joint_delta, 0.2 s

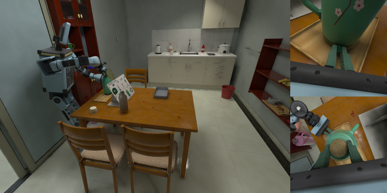R joints 110 13 -106 95 -96 53 32, 483 59 1023, 25 34 -91, 80 -59 0, 41. L joints 38 21 -30 57 -83 70 -97, 480 131 776, 4 -89 -46, -100 -5 0, 11. Torso joints 503. Base. Camera 728 -1796 1564, 13 89 -44, 99 -16 -3

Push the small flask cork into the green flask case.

R499502502501503501498479 L498499500498499498498489
